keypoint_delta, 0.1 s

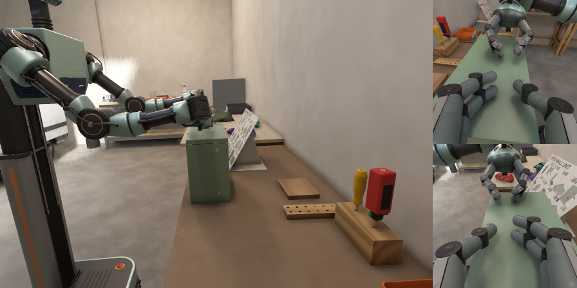R -76 179 1004, -7 38 92, 100 0 8, 19, tips 0 -20 145, 12 19 147, -12 15 147. L -79 180 1109, 8 37 -92, -100 0 -9, 21, tips 0 20 146, 12 -19 147, -12 -17 148. Base. Camera 458, -1 25 97, 100 4 0

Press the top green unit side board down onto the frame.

R499500443495500501504500501t500500500i500500500m500503499 L499499443495500501504500501t500500500i500500501m500498498
